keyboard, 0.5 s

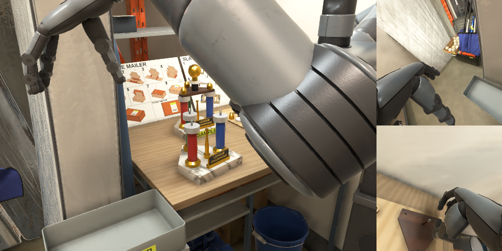R 520 400 1187, 1 100 -1, 98 -1 20, 11, tips 17 27 108, 26 66 109, 6 44 75, -13 40 67. L -173 101 454, 0 100 1, 99 -1 15, 96, tips 17 13 122, 29 -106 123, 6 -107 125, -18 -107 121. Base. Camera 509, -1 38 93, 100 3 0

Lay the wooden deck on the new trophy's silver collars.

R> f20
